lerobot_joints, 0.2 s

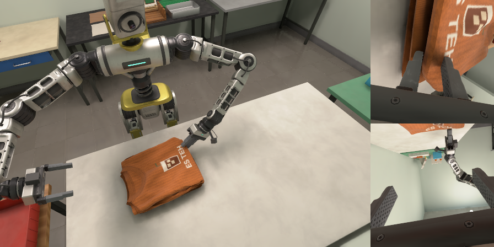R joints 74 59 -81 55 -26 97 -109, 473 -320 274, -10 93 -35, -98 -14 -10, 110. L joints 59 67 -103 114 111 -21 23, 329 139 65, 11 -74 -67, 10 -66 74, 28. Torso joints 484. Base. Camera 862 19 912, -61 14 -78, 27 96 -4
{"right_j1.pos": 73.8, "right_j2.pos": 59.4, "right_j3.pos": -81.4, "right_j4.pos": 54.5, "right_j5.pos": -25.5, "right_j6.pos": 97.3, "right_j7.pos": -108.7, "right_grip.pos": 100, "left_j1.pos": 58.7, "left_j2.pos": 66.6, "left_j3.pos": -103.2, "left_j4.pos": 114.1, "left_j5.pos": 111.2, "left_j6.pos": -21.3, "left_j7.pos": 22.8, "left_grip.pos": 25, "t1.pos": 484.0, "forward.pos": 0.0, "left.pos": 0.0, "turn_left.pos": 0.0}

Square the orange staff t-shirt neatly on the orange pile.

{"right_j1.pos": 73.8, "right_j2.pos": 59.4, "right_j3.pos": -81.4, "right_j4.pos": 54.5, "right_j5.pos": -25.5, "right_j6.pos": 97.3, "right_j7.pos": -108.7, "right_grip.pos": 100, "left_j1.pos": 58.5, "left_j2.pos": 66.5, "left_j3.pos": -103.1, "left_j4.pos": 113.9, "left_j5.pos": 111.3, "left_j6.pos": -21.2, "left_j7.pos": 22.6, "left_grip.pos": 25, "t1.pos": 484.0, "forward.pos": -0.2, "left.pos": 0.0, "turn_left.pos": 0.0}
